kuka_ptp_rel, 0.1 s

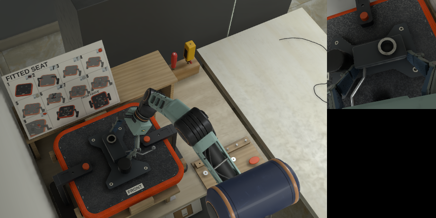R joints -26 41 -21 97 60 57 59, 542 242 257, 0 54 -84, 100 0 0, 130. Torso joints 409. Base. Camera -265 526 1865, 46 -27 -84, -47 -88 3

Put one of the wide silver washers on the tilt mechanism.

PTP_REL {A1 0.18, A2 -0.95, A3 -0.34, A4 0.21, A5 -0.69, A6 0.67, A7 0.35}
